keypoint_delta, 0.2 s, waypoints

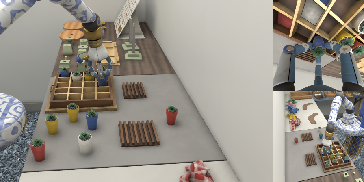R -139 556 1285, 14 98 11, -17 -9 98, 39, tips 0 -28 146, 24 14 146, -24 13 146. Base. Camera 639, 1 44 90, 100 -2 0

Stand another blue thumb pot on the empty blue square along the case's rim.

R500515500498498515503500486t500507498i490495497m510495497
